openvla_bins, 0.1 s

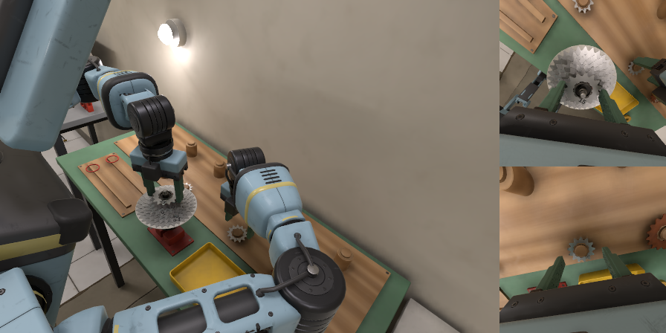R -27 156 762, -9 78 62, 73 48 -49, 71. L -203 64 684, -5 78 62, 97 19 -16, 64. Base. Camera 652, 10 -78 -62

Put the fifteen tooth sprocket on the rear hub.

128 128 128 128 128 128 164 127 129 128 128 128 128 119 128 128 128
